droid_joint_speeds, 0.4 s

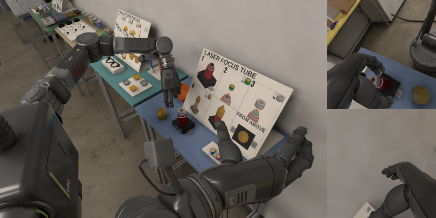R joints 63 61 -22 131 -129 67 -58, 469 -210 472, 59 79 -18, 80 -59 6, 96, tips 15 -12 123, 21 106 124, 4 106 125, -13 107 122, -28 104 102. L joints 102 62 -109 82 134 -80 -90, 440 331 133, 0 0 -100, 21 98 0, 57, tips 14 -11 125, 24 -82 125, 7 -83 126, -10 -40 66, -21 -39 60. Torso joints 324. Base. Camera 297 -415 756, 11 74 -66, 95 -27 -14

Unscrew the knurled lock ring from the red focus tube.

[0.02, 0.00, 0.00, 0.00, 0.00, 0.01, 0.00, 0.00, 0.000, 0.000, 0.000, 0.000, 0.000, 0.000, 0.000, 0.000, 0.000, 0.000, 0.000, 0.000, 0.000, 0.000, 0.000, -0.09, -0.75, 0.01, -0.68, 0.03, -0.71, -1.00, 0.41, 0.000, 0.000, 0.000, 0.000, 0.000, 0.000, 0.000, 0.000, 0.000, 0.000, 0.000, 0.000, 0.000, 0.000, 0.000, -0.003, 0.000, 0.000, 0.000]
